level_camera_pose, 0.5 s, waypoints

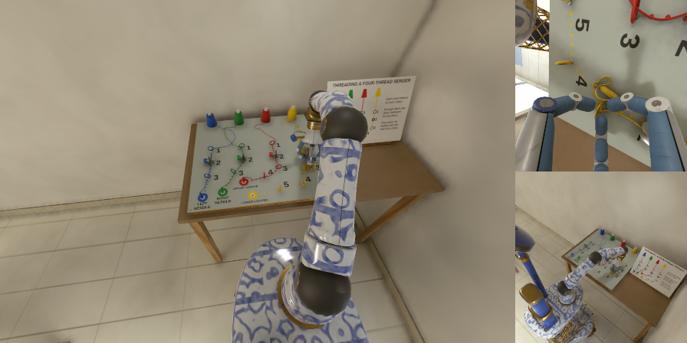R 222 607 537, -3 91 -40, 20 40 89, 20, tips 0 -18 133, 15 9 132, -16 10 132. Base. Head -6 51. Camera 1426, 0 78 62, 100 0 0
R555652384497591460520540589020t500500500i500500500m500500500 B500500500 E500500

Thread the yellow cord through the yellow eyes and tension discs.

R556653385497589455505545589020t500500499 E501500
